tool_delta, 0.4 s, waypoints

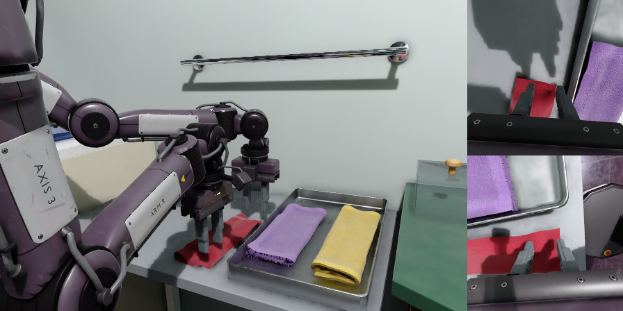R -60 339 638, 0 100 0, -55 0 -84, 36. L 43 341 819, 0 100 0, 90 0 -43, 34. Base. Camera 1104, -1 25 97, 100 4 0

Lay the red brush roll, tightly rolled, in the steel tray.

R508498522500500499497 L502499521502500509500 B500500500
